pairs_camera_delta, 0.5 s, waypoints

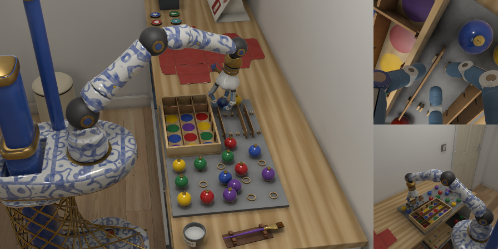R 136 -80 1875, -18 78 60, 98 7 20, 31, tips 0 -23 146, 21 12 147, -20 12 146. Base. Camera 1191, 0 -78 -63

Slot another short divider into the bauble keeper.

position x=-3 y=+16 z=+7 rotation rx=+0.4 ry=+0.2 rz=-0.2 grip=-9 thumb thumb_x=+0 thumb_y=+6 thumb_z=+0 index index_x=-5 index_y=-3 index_z=+0 middle middle_x=+4 middle_y=-2 middle_z=+0 | base forward=+0 left=+0 turn_left=+0.0
